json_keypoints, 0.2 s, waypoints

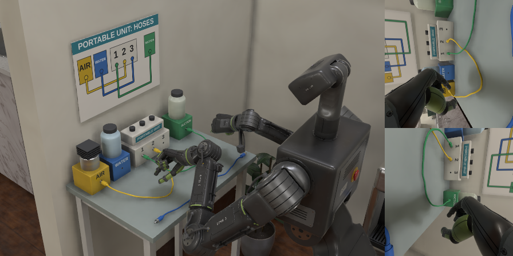R 519 -265 938, 34 -65 -67, 89 45 3, 16, tips 15 25 124, 15 69 125, 6 44 74, -10 41 66, -22 39 59. L 531 113 938, 41 62 -67, -85 52 -3, 16, tips 15 -25 124, 15 -69 125, 6 -44 74, -10 -40 66, -21 -39 60. Base. Camera -345 1144 1935, 50 -70 -51, -81 -59 1
{"right": {"points": [478.0, -186.7, 1019.0, 503.1, -273.1, 937.5, 535.5, -257.0, 938.4], "thumb": [15.0, 25.1, 124.0], "index": [14.9, 69.1, 125.1], "middle": [6.1, 43.6, 74.3], "ring": [-9.9, 40.6, 65.6], "little": [-21.6, 39.2, 59.4]}, "left": {"points": [482.2, 38.9, 1018.6, 515.8, 122.7, 937.6, 546.7, 103.7, 938.9], "thumb": [14.7, -25.0, 124.4], "index": [15.2, -68.8, 125.5], "middle": [6.3, -43.7, 74.1], "ring": [-9.8, -40.0, 65.8], "little": [-21.1, -38.8, 59.9]}, "base": [0.0, 0.0, 0.000]}

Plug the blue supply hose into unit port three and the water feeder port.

{"right": {"points": [458.7, -180.6, 1010.1, 460.5, -270.7, 928.8, 496.0, -263.1, 929.4], "thumb": [14.9, 24.3, 123.9], "index": [15.1, 68.9, 124.9], "middle": [5.7, 43.1, 74.1], "ring": [-9.9, 40.5, 65.5], "little": [-21.4, 39.2, 59.2]}, "left": {"points": [463.4, 64.8, 1009.4, 475.3, 154.3, 928.2, 511.0, 142.5, 929.1], "thumb": [14.9, -25.0, 124.4], "index": [15.2, -69.8, 125.5], "middle": [6.6, -43.7, 73.4], "ring": [-9.9, -39.9, 65.6], "little": [-20.9, -38.7, 59.9]}, "base": [-0.2, 0.0, 0.000]}
